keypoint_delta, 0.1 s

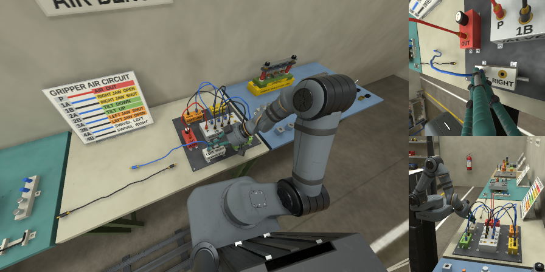R 33 624 368, -69 72 3, 36 31 88, 11. Base. Head -13 55. Camera 715, 0 82 57, 100 0 0

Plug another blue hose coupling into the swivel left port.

R497511500508505508500499488 B500500500
